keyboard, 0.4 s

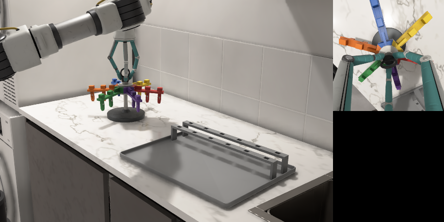R -158 431 1732, -1 100 0, 94 0 -35, 21, tips 0 -17 198, 16 8 198, -13 8 198. Base. Camera 588, 0 31 95, 100 0 0

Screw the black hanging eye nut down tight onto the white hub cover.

> e44 z21 thumb 0 4 -2 index -3 -2 -4 middle 4 -2 -3
